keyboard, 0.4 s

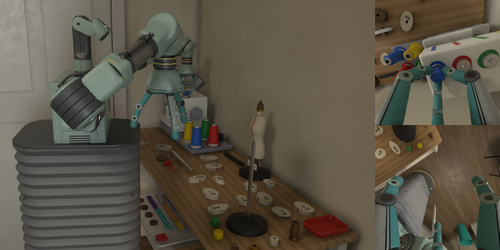R -53 298 966, 0 100 0, -61 0 -79, 142, tips 0 -82 147, 71 41 147, -71 41 147. L 4 433 2013, -1 100 0, -64 0 77, 22, tips 0 19 146, 16 -9 146, -18 -9 146. Base. Camera 696, 1 29 96, 100 -3 0

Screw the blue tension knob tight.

L> f1 w1 e45 x15
